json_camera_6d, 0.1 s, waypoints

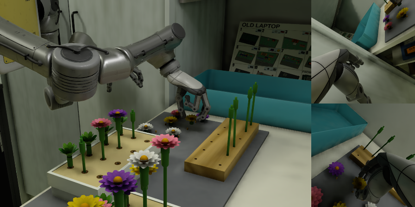R 112 36 1076, 2 94 34, 93 11 -35, 33, tips 14 26 134, 26 75 135, 7 75 135, -11 45 63. L -119 -64 1327, 19 75 63, -97 22 3, 104, tips 9 10 133, 25 -112 135, 6 -113 135, -11 -113 131. Base. Camera 459, -1 -94 -34
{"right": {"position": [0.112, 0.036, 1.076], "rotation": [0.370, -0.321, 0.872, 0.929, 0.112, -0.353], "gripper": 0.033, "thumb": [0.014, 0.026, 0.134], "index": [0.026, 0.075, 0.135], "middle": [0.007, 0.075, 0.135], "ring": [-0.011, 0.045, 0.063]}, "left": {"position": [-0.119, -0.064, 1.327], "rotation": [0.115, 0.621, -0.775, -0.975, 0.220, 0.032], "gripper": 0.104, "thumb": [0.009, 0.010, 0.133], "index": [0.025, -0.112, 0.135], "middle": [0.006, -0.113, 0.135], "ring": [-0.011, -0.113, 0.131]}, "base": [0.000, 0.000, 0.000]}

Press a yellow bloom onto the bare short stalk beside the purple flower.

{"right": {"position": [0.088, 0.004, 1.038], "rotation": [0.374, -0.317, 0.872, 0.927, 0.110, -0.358], "gripper": 0.017, "thumb": [0.015, 0.032, 0.133], "index": [0.025, 0.071, 0.135], "middle": [0.007, 0.072, 0.135], "ring": [-0.011, 0.046, 0.062]}, "left": {"position": [-0.119, -0.064, 1.327], "rotation": [0.103, 0.627, -0.772, -0.976, 0.212, 0.042], "gripper": 0.104, "thumb": [0.009, 0.010, 0.133], "index": [0.025, -0.112, 0.135], "middle": [0.006, -0.113, 0.135], "ring": [-0.011, -0.113, 0.131]}, "base": [0.000, 0.000, 0.000]}
